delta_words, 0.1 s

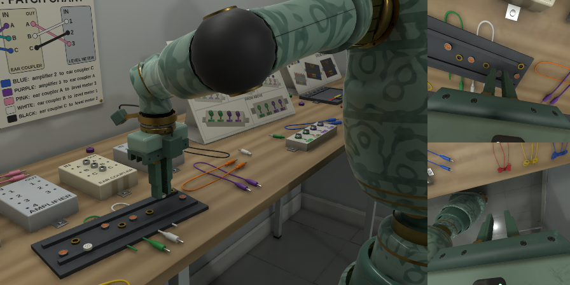R 604 212 1282, -1 100 0, 62 1 78, 25. L -101 359 709, 0 100 -1, 62 1 78, 13. Base. Camera 405, 0 35 94, 100 0 0

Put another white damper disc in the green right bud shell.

R right 0 L right 8 up 36 away 18 tipaway 0 close 1 B500500500
